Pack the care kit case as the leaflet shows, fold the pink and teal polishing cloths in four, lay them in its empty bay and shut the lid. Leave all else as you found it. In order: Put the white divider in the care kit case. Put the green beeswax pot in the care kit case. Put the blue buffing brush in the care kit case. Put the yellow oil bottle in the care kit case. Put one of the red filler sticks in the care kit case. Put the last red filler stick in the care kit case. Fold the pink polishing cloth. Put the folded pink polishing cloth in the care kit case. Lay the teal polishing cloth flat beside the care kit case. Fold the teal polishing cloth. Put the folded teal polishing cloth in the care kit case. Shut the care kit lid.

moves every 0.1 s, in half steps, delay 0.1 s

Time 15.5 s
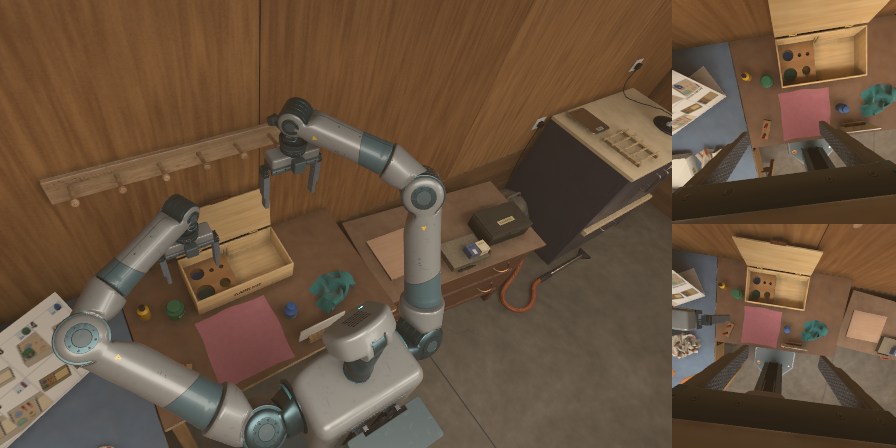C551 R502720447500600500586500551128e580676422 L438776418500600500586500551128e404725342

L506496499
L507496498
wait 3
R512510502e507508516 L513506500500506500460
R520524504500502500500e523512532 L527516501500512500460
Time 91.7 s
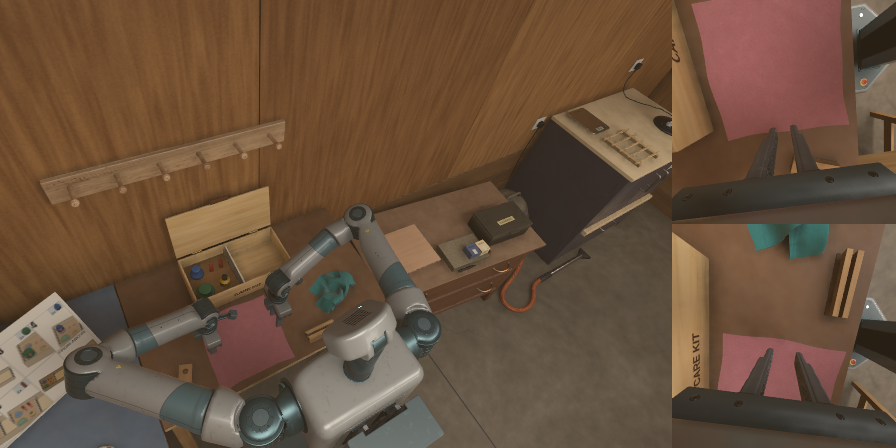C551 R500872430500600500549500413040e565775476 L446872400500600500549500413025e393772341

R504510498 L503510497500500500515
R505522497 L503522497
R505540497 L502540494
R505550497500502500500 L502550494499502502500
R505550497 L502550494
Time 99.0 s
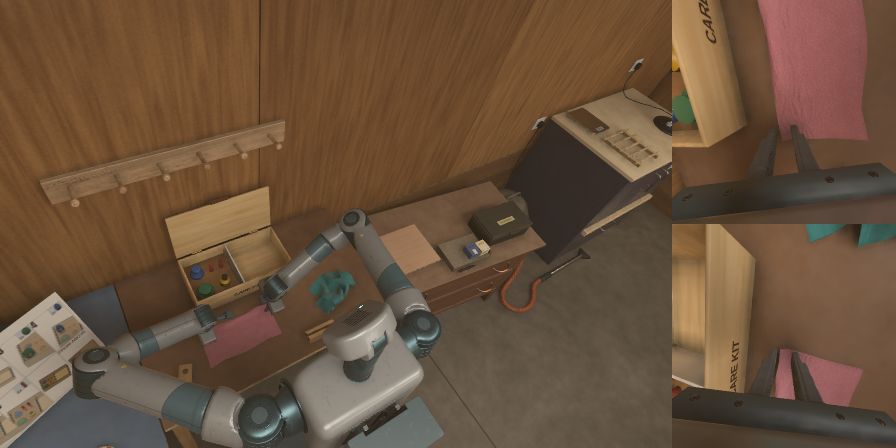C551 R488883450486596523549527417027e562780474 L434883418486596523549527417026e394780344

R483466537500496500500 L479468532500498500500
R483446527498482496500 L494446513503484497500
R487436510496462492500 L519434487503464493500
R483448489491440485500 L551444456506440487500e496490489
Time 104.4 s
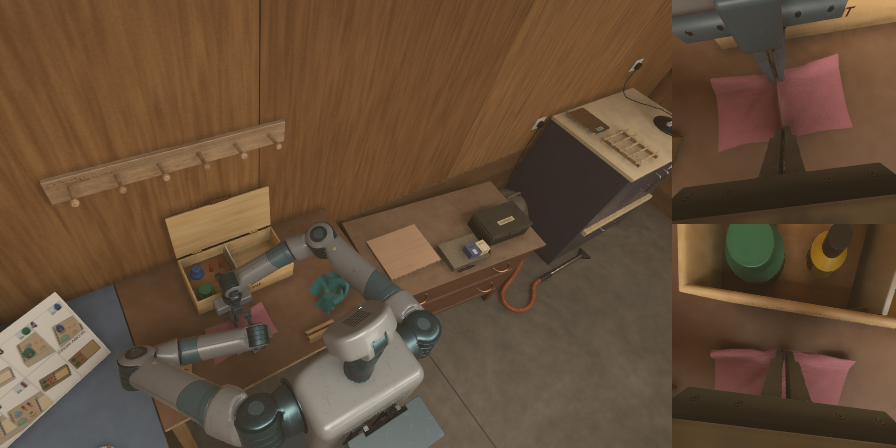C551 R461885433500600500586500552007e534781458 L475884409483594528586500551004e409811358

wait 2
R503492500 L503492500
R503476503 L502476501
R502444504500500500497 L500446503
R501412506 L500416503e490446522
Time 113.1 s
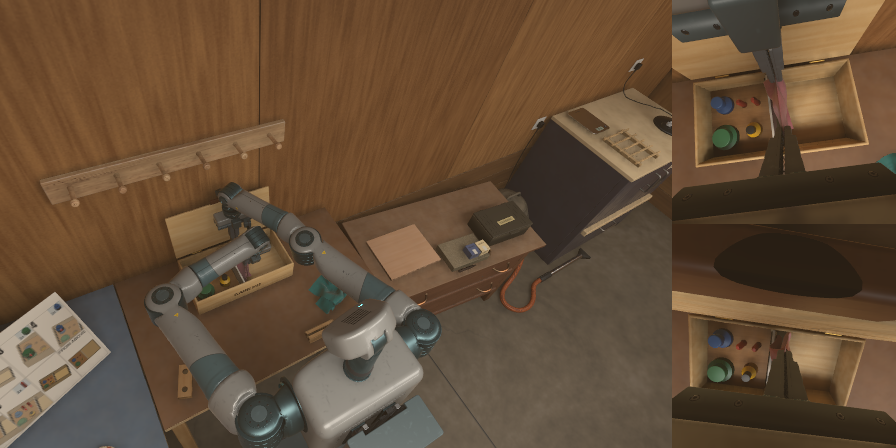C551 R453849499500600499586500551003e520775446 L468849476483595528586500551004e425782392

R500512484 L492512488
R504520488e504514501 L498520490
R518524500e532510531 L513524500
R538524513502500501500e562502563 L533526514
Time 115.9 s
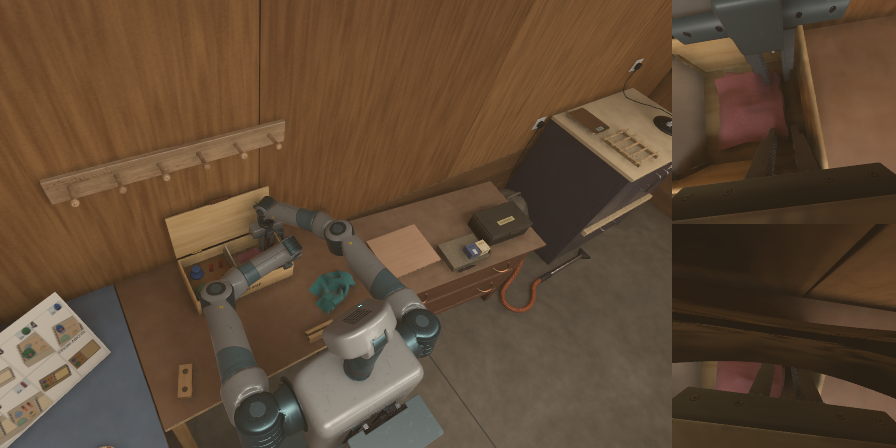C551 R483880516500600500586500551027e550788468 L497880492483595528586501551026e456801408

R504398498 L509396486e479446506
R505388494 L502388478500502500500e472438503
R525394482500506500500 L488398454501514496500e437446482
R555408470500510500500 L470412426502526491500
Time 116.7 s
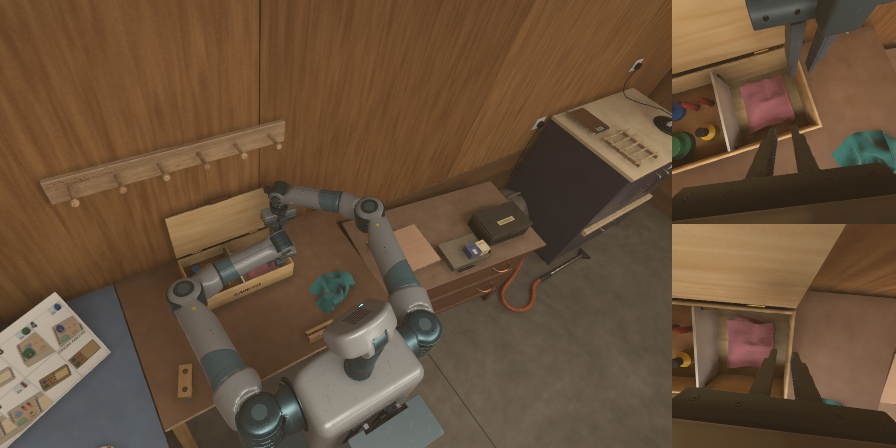C551 R497853511499600501590500544027e575767479 L492852477494594533594494533026e433787398

R620518407497522500500 L423476357508560481500e353498332
R611532395497520500500 L426474357508560481500
R601542389498520499500 L425476361512558482500
R597548388497518497500 L422476364520558482500
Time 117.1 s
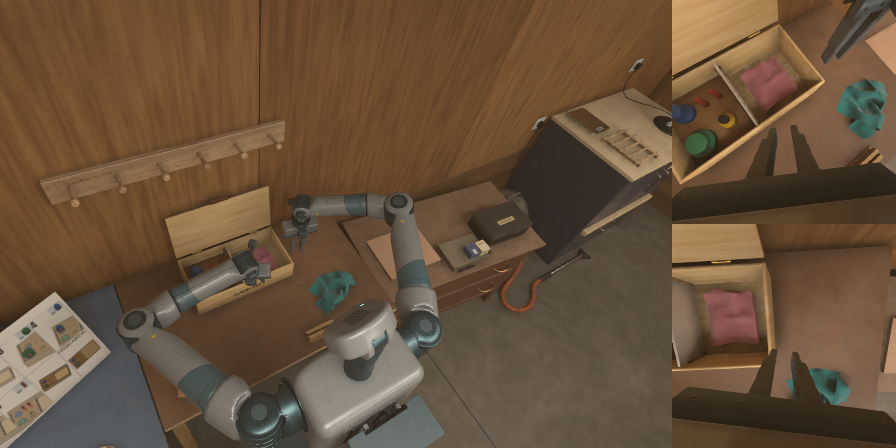C551 R515854498499600501594500533027e599763482 L481848457513593536599485503026e408787371

R587548393497516497500 L420476370528556484500
R578544404497514500500 L420476373537556483500
R557532427497512500500 L426476385541550484500
R539522452 L431478398541546484500
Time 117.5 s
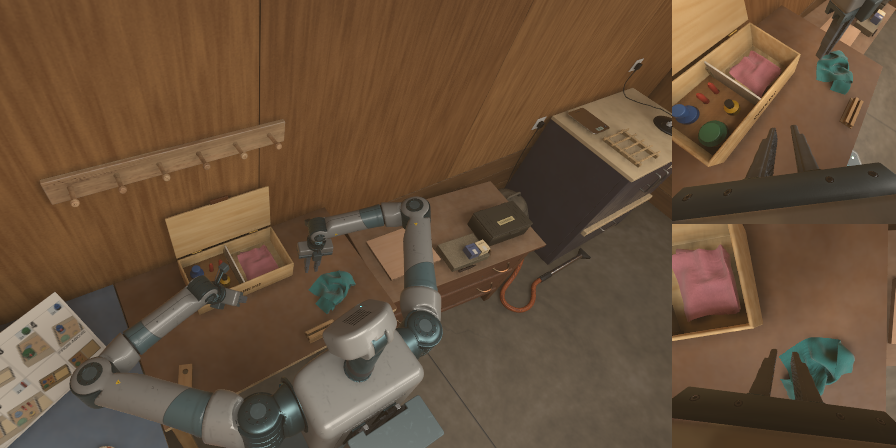C551 R532863478500600501598500522027e613767481 L466844432537584540590478464026e393788335

R523512472498504499500 L437480410541542484500
L440482415540540486500e512516352
L440482415540540486500e518516370
R503500497 L443482412541540487500e521510388
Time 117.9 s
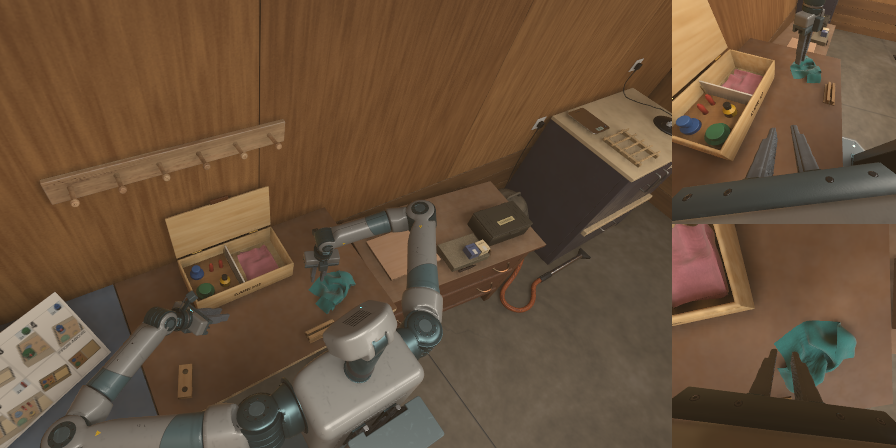C551 R537866472500600500598500518027e617769480 L454840415555569547576482437026e392788303

L441480411541540487500
L448478419539536488500
L459482436532528490500
L474486459521520494500
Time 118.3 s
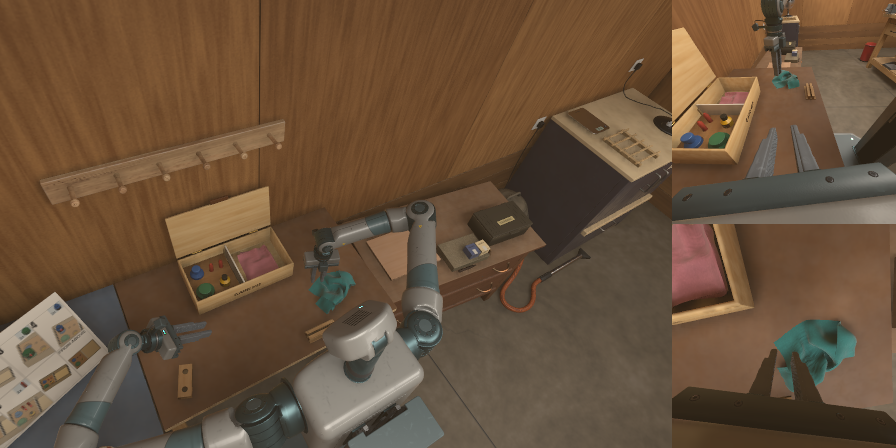C551 R537866471500600500598500518027e617769480 L444837400571554546558494419026e395788285

L489492478511510496500
hold
hold
hold
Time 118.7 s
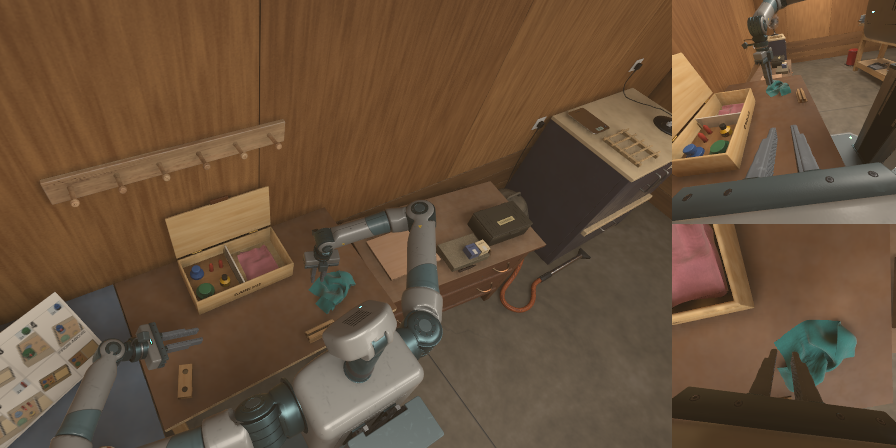C551 R537866471500600500598500518027e617769480 L440836395576547545551500414026e396787281

R503508500500500500510 L503498500
R503522500e493506502
R503546500
R503562500
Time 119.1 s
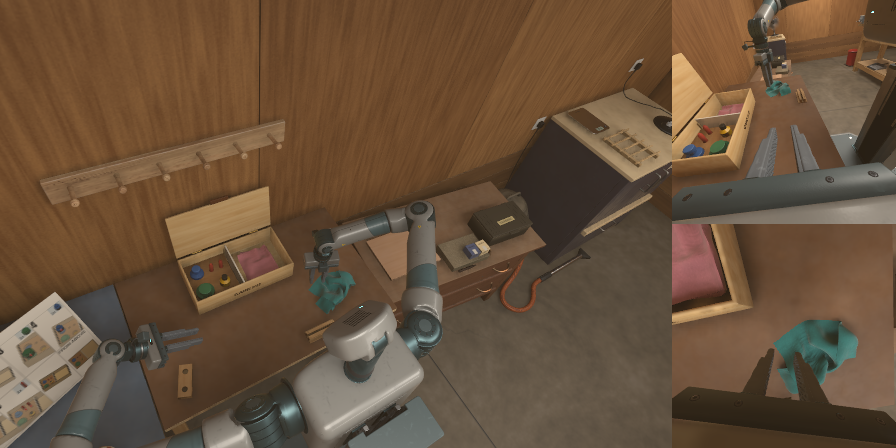C551 R537868471500600500598500518037e616769480 L440836395576547545551500414026e396787281

R503568497
R504562498
R503552500
R503542500
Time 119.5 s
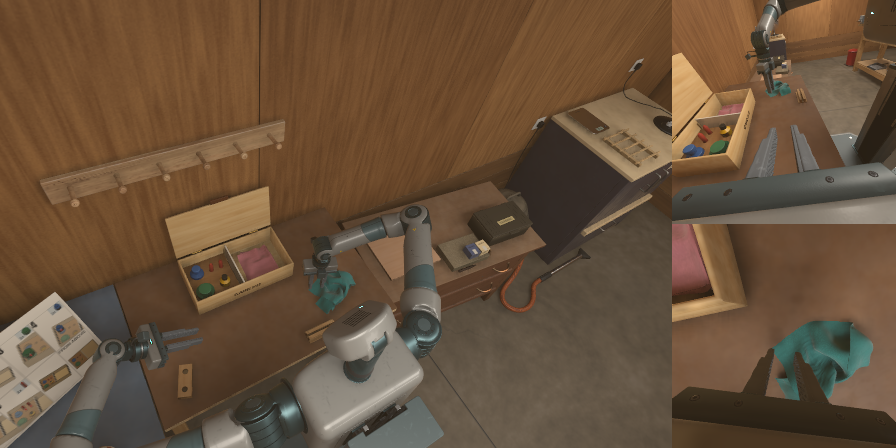C551 R537879471500600500598500518037e614775481 L440836395576547545551500414026e396787281

R501534498
R501528498
hold
hold
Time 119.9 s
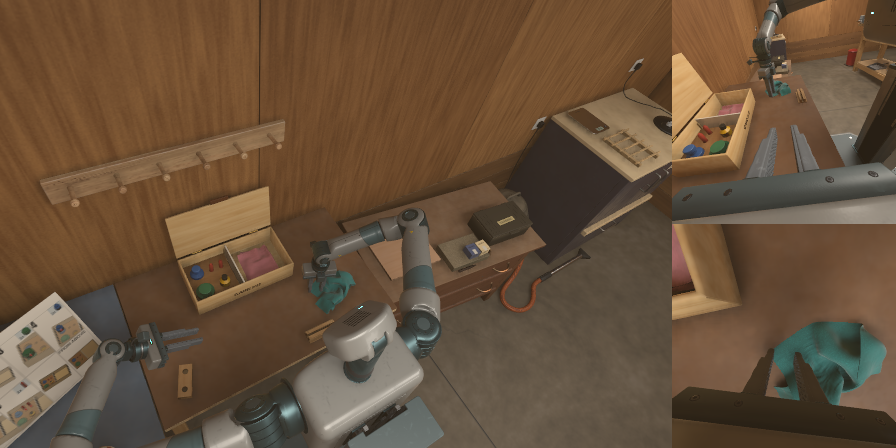C551 R537885471500600500598500518036e613780480 L440836395576547545551500414026e396787281

R503506500
hold
hold
R503506500500500500492
hold
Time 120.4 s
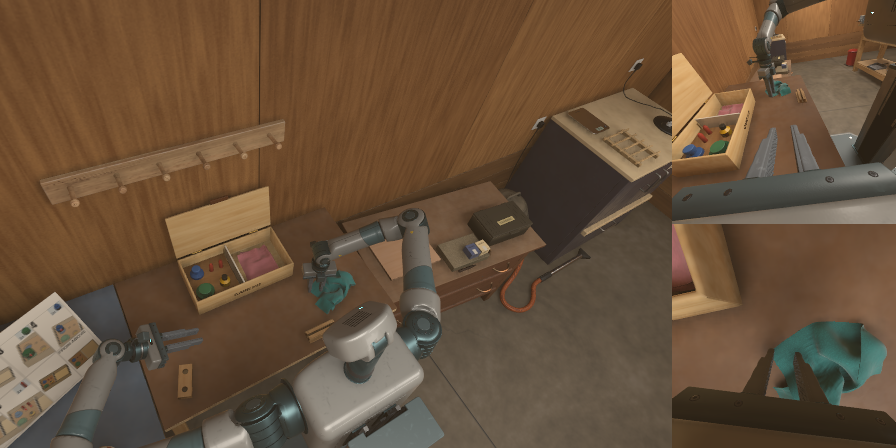C551 R537885471500600500598500518036e613780480 L440836395576547545551500414026e396788281

R504506498500500500492
hold
R506506499500500500492
hold
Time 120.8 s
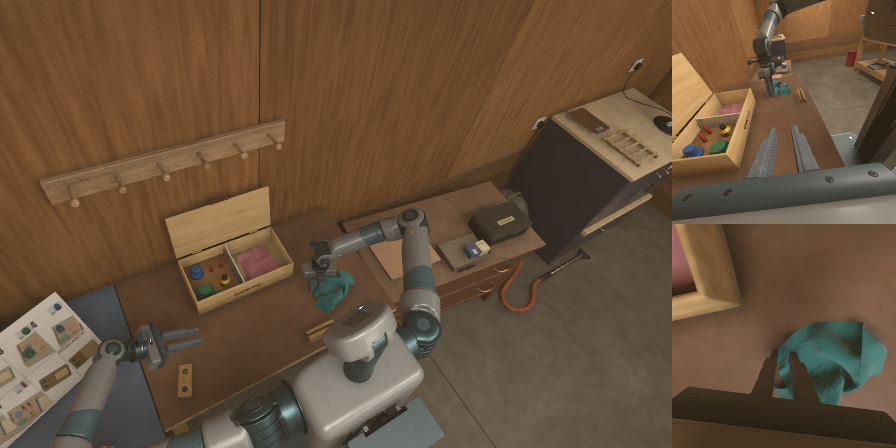C551 R537885471500600500598500518015e613780480 L440836395576547545551500414026e396788281

R504506498500500500494
hold
R504506498500500500497
hold
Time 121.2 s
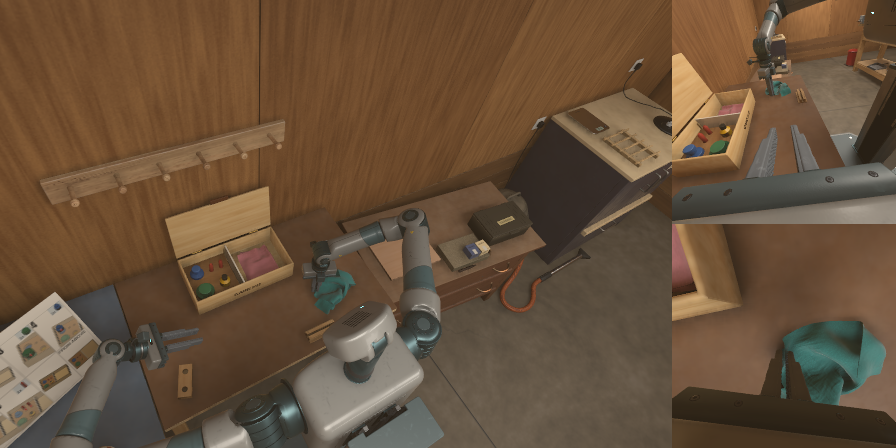C551 R537885472499600500598501518003e613780480 L440836395576547545551500414026e396788281

R504506498500502500497
hold
hold
hold
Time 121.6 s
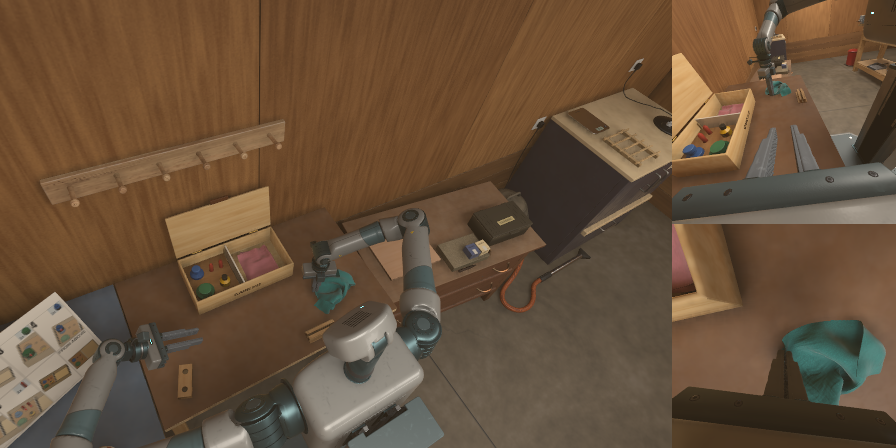C551 R537885472499600500598501518003e613780480 L440836395576547545551500414026e396788281

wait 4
R504494498 L503498500500500500528
R504476498
R504444498e504466501
R503410500e512444502 L504498498
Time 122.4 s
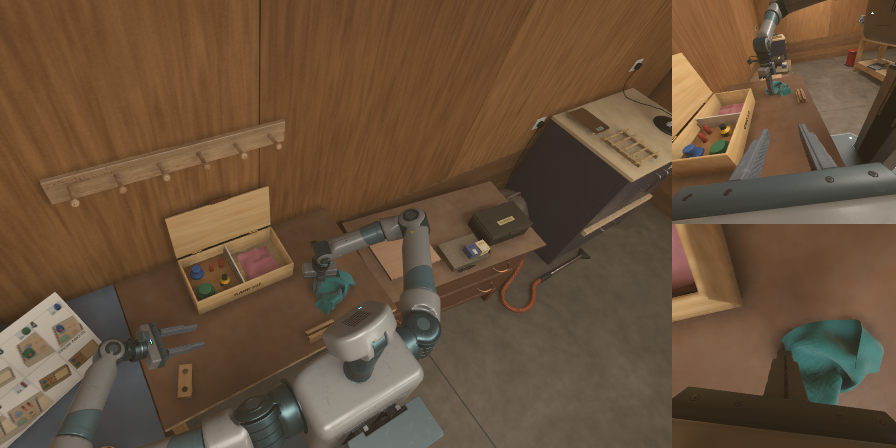C551 R537883471499600500598500518003e614779480 L440836395576547545551499414054e396788281

R501380498e516430503 L504498498
R503366497500498500500e520424498
R498356493500494500500e514420496
R493354489498490499500e507422495
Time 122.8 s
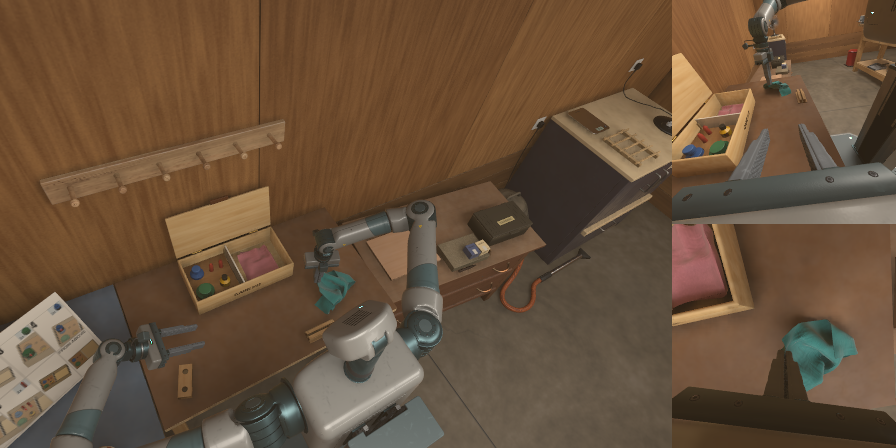C551 R537864471499600501598501518003e617769480 L441836395576546545551500414054e396787281

R488352483498482499500e498422493
R481352476498474499500e488422493
R475354467498464499500e476420491
R469354462498458499500e469422490
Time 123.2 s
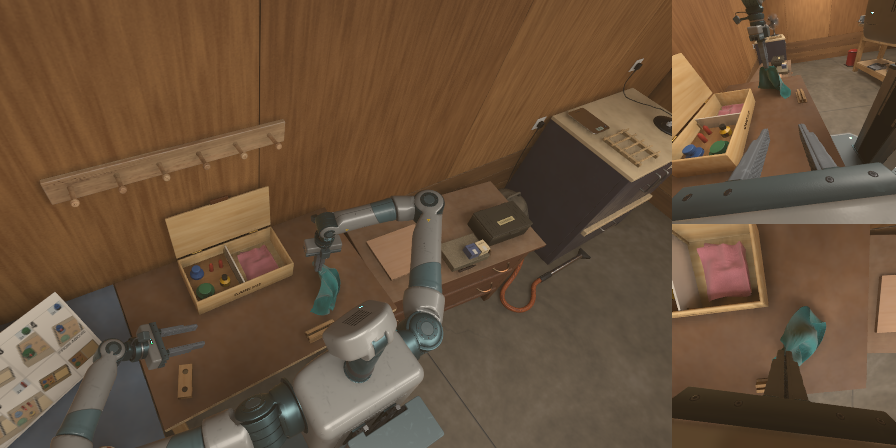C551 R534838469499600500596501529003e618755479 L441836395576547545551499414054e396787281

R464356455500450500500e460424488
R461358450500446500500e455426486
R453364444500448500500e443428485
R447372439498452499500e431430483
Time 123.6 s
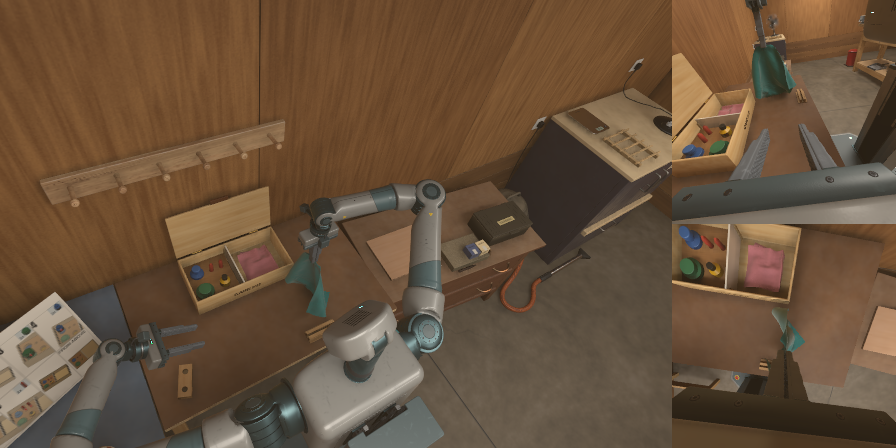C551 R528814461499600500583500555003e613741477 L441836395576546545551499414054e396787281

R433384433498458499500e416432480
R424398425498466499500
R414416419500476500500
R407430414500484500500
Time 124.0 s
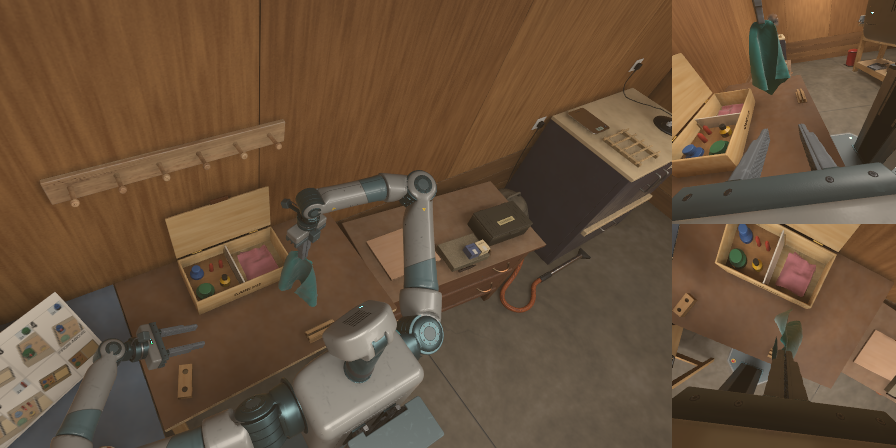C551 R516794450500600500568500574003e600729474 L441836395576547545551499414054e396787281

R400444411e378454463
R400454411e379456456
R403462416
R416468426
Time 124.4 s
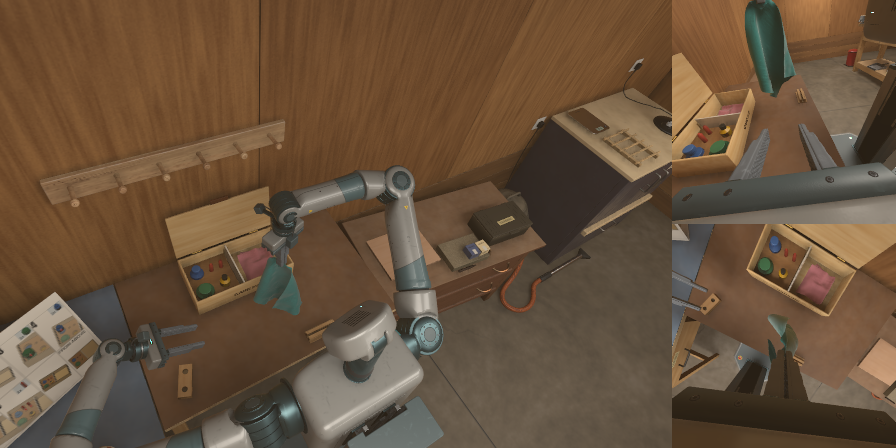C551 R499785435501600500564499577003e579720468 L440836395576547545551500414054e396787281

R437476444
R459484462
R481490479
hold
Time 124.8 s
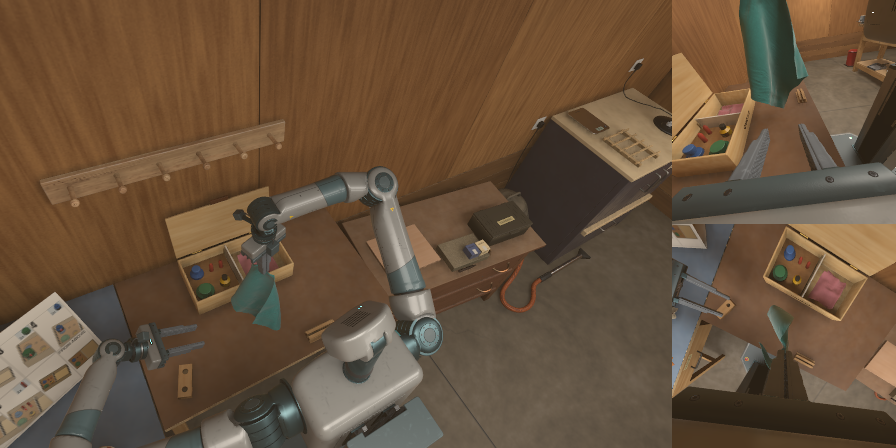C551 R487781425501600500564500577003e565716461 L440836395576546545551500414054e396787281

hold
hold
hold
hold
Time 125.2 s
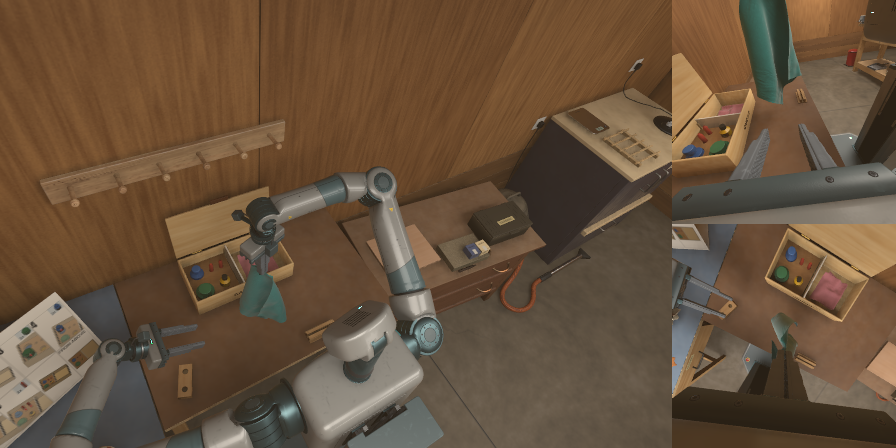C551 R487781425500600500564500577003e564716461 L441836395576547545551500414054e396787281

hold
hold
hold
hold
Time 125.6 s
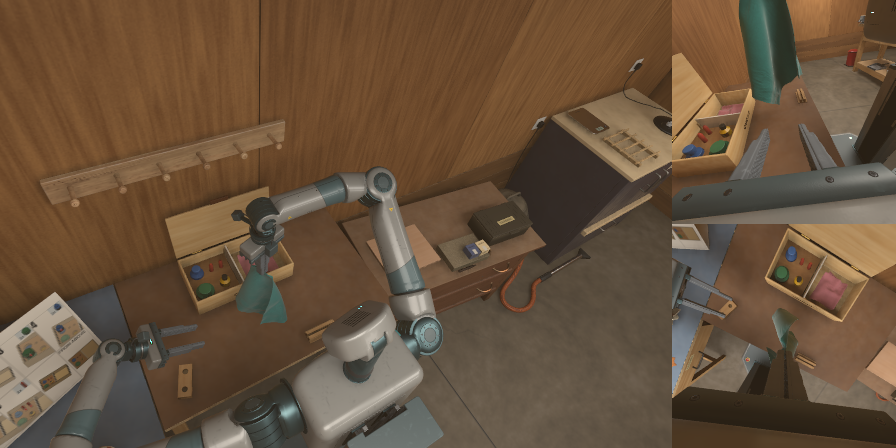C551 R487781425500600500564500577003e564716461 L440836395576546545551500414054e396787281

hold
hold
hold
hold
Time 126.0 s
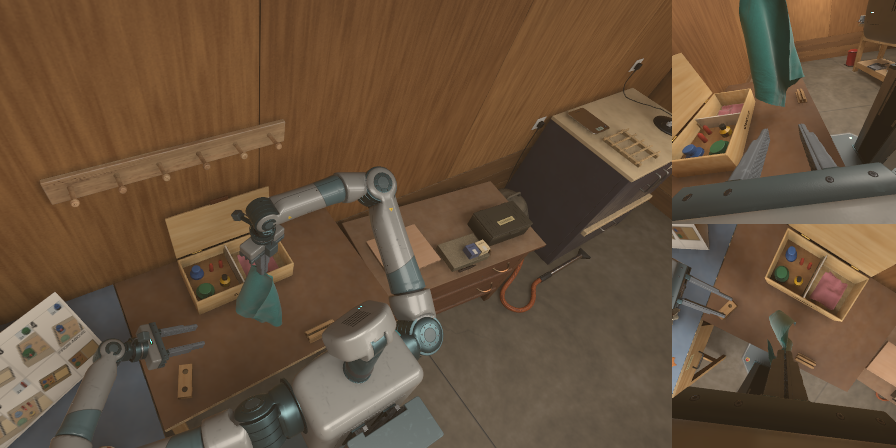C551 R487781425500600500564500577003e564716461 L440836395576547545551500414054e396787281

hold
hold
hold
hold
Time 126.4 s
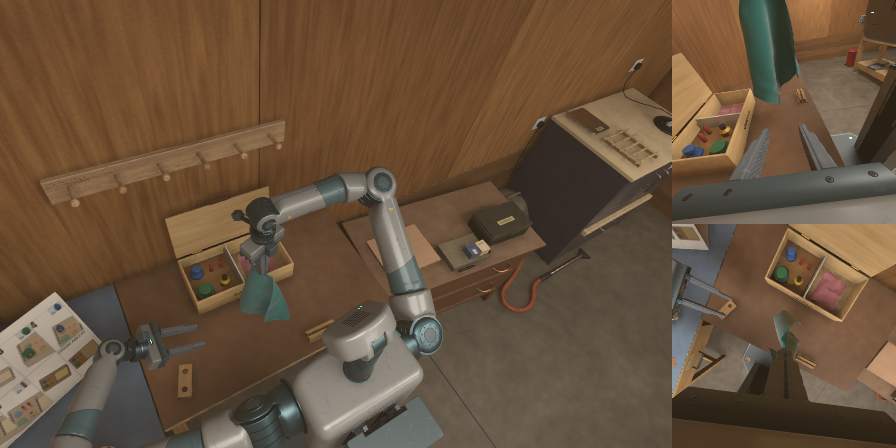C551 R487781425500600500564500577003e564716461 L440836395576547545551500414054e396787281

hold
hold
hold
hold
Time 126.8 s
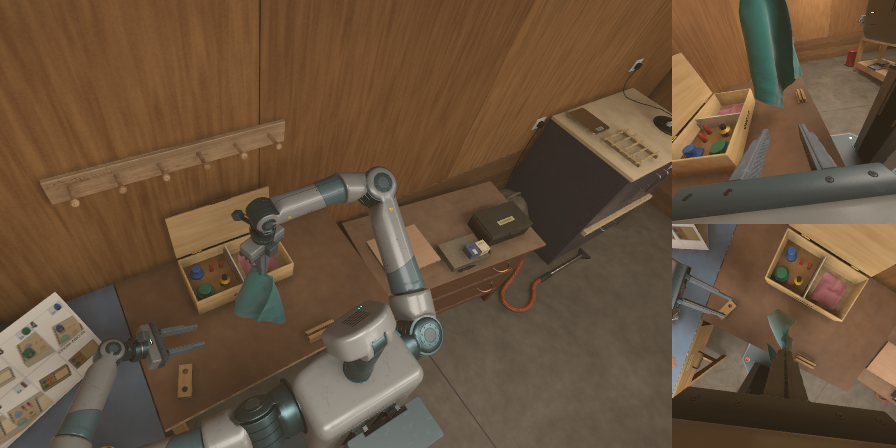C551 R487781425500600500564500577003e564716461 L440836395576547545551500414054e396787281

hold
hold
hold
hold
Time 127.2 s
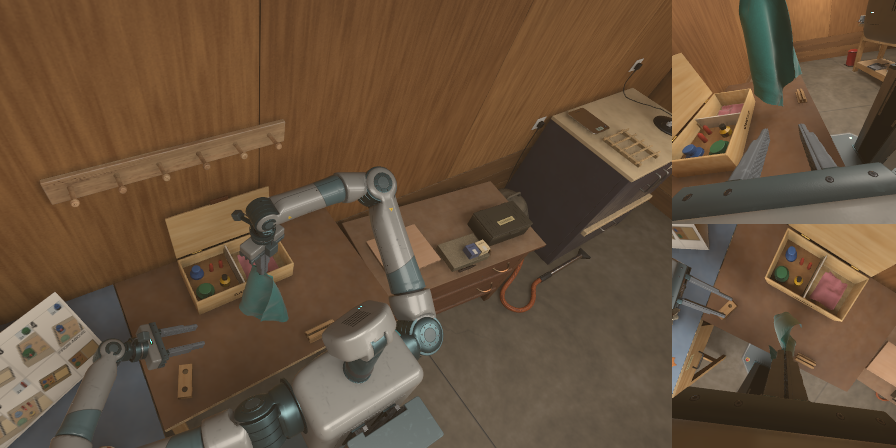C551 R487781425500600500564500577003e564716461 L440836395576547545551500414054e396787281

hold
hold
hold
hold
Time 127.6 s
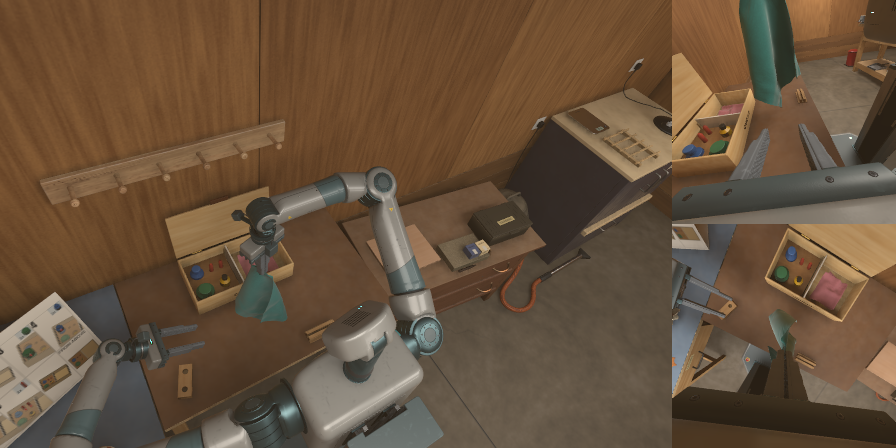C551 R487781425500600500564500577003e564716461 L440836395576547545551500414054e396787281

hold
hold
hold
hold
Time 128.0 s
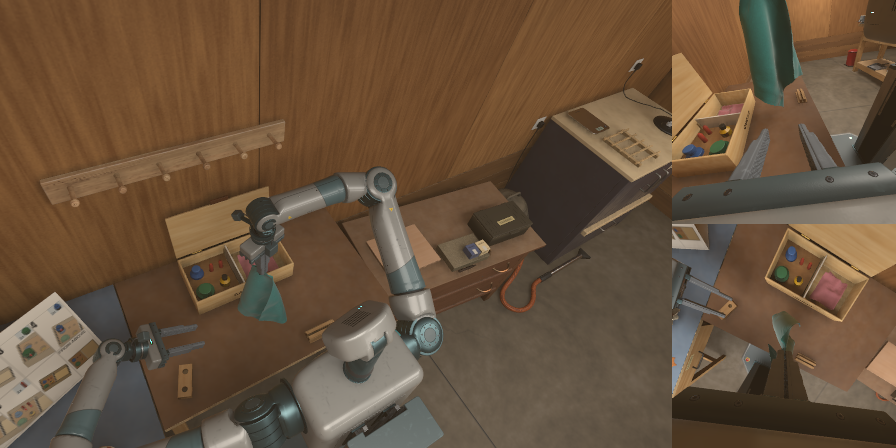C551 R487781425500600500564500577003e564716461 L440836395576547545551500414054e396787281

hold
hold
hold
hold
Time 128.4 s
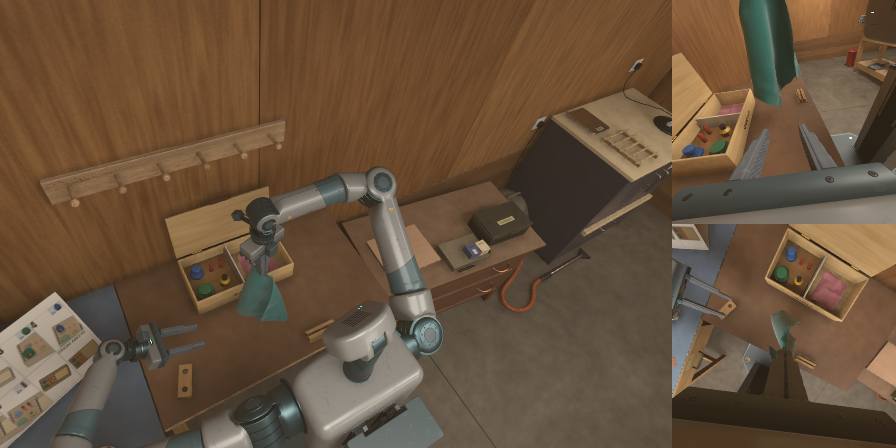C551 R487781425500600500564500577003e564716461 L440836395576547545551500414054e396787281

hold
hold
hold
hold
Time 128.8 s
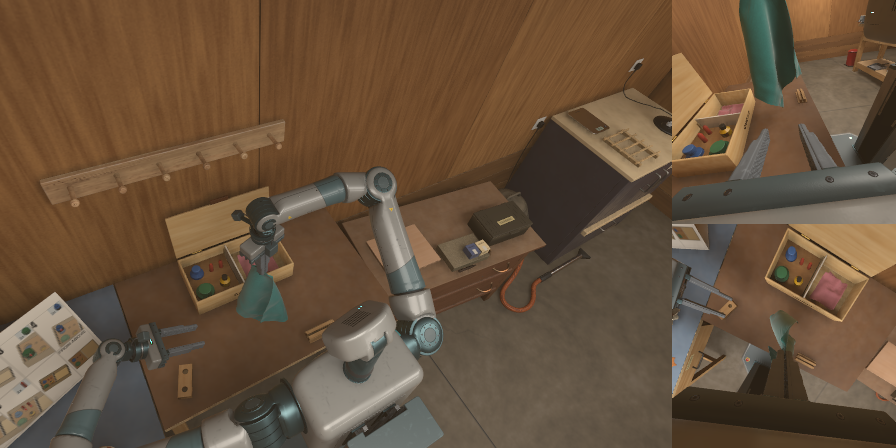C551 R487781425500600500564500577003e564716461 L440836395576547545551500414054e396787281

hold
hold
hold
hold
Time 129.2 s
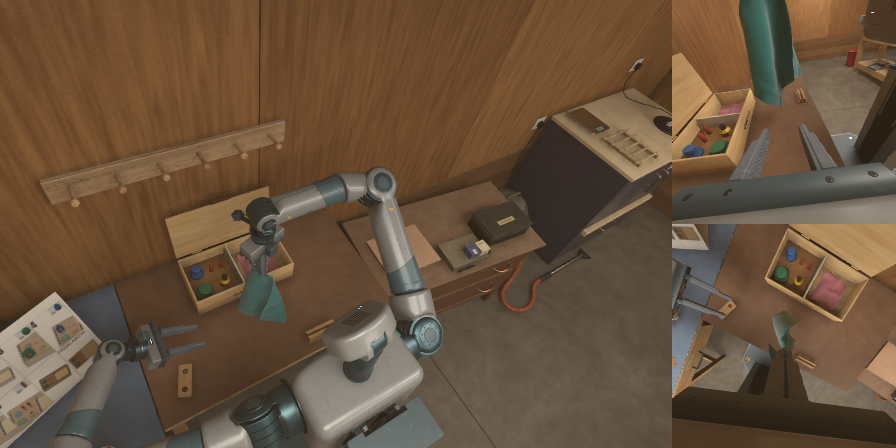C551 R487781425500600500564500577003e564716461 L440836395576547545551500414054e396787281

hold
hold
hold
hold
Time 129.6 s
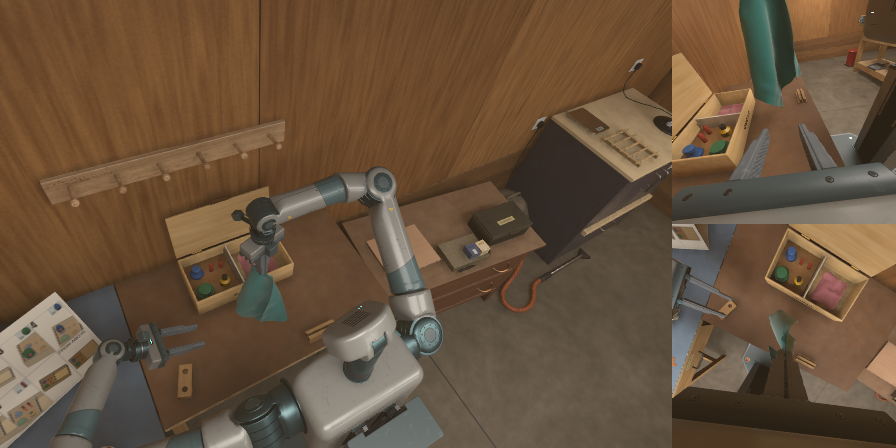C551 R487781425500600500564500577003e564716461 L440836395576547545551500414054e396787281

hold
hold
hold
hold
